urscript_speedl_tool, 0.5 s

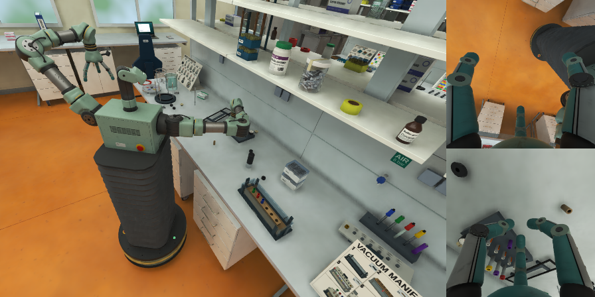R 165 880 1243, 3 100 4, -92 1 39, 27, tips 0 -21 146, 19 11 146, -19 11 146. L -703 537 1227, 0 100 0, 100 0 -8, 142, tips 0 82 147, 71 -41 147, -71 -41 147. Base. Camera 1903, 7 64 76, 99 -11 0

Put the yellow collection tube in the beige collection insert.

speedl(in_tool([-0.237, 0.122, 0.018, 0.00, 0.00, -0.61]), a=5) # right
rq_move(207) # right
set_thumb([0.000, 0.000, 0.000]) # right
set_index([0.000, 0.000, 0.000]) # right
set_middle([0.000, 0.000, 0.000]) # right
speedl(in_tool([0.000, 0.000, 0.000, 0.00, 0.00, 0.00]), a=5) # left
rq_move(0) # left
set_thumb([0.000, 0.000, 0.000]) # left
set_index([0.000, 0.000, 0.000]) # left
set_middle([0.000, 0.000, 0.000]) # left
set_base([0.000, 0.000, 0.000])
